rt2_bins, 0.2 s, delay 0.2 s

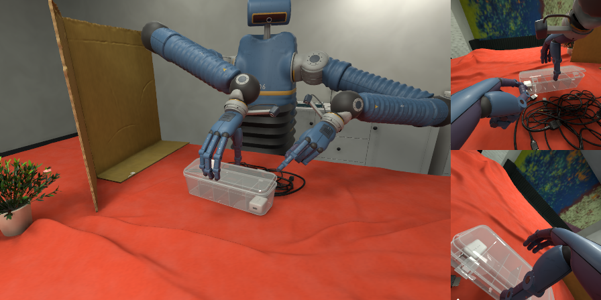R 819 145 90, 16 -2 -99, 98 -11 16, 98, tips 15 -15 141, 23 98 142, 6 98 142, -10 99 137. L 668 274 74, 7 -62 -78, -100 -8 -2, 0, tips 35 -90 107, 30 -119 142, 6 -31 68, -9 -29 62. Camera 1366 405 357, -85 -41 -33, -42 91 -3

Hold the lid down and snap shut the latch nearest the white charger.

0 126 128 125 129 141 128 40 128 128 128 128 128 128 128 128 128 128 128 128 129 119 122 141 117 130 255 128 128 128 128 128 128 128 128 128 128 128 128
